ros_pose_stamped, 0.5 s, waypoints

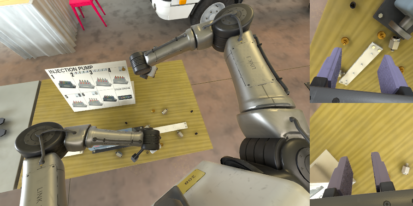R 553 -240 267, 24 -42 -87, -86 -50 0, 33. L 244 -36 151, 0 1 -100, 100 -1 0, 59. Base. Camera 207 -32 789, 31 -21 -93, -57 -82 0
right_pose: {position: {x: 0.5529, y: -0.2401, z: 0.2675}, orientation: {x: 0.840, y: -0.482, z: 0.217, w: 0.125}}
right_gripper: {position: 0.0325}
left_pose: {position: {x: 0.2439, y: -0.0362, z: 0.1514}, orientation: {x: -0.712, y: -0.703, z: -0.003, w: 0.001}}
left_gripper: {position: 0.0590}
base: {forward: 0.0000, left: 0.0000, turn_left: 0.000}

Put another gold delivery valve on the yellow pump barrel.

right_pose: {position: {x: 0.5532, y: -0.2403, z: 0.2670}, orientation: {x: 0.840, y: -0.482, z: 0.217, w: 0.125}}
left_pose: {position: {x: 0.2004, y: -0.0815, z: 0.0694}, orientation: {x: -0.712, y: -0.703, z: -0.001, w: 0.001}}
base: {forward: -0.0006, left: 0.0002, turn_left: 0.000}
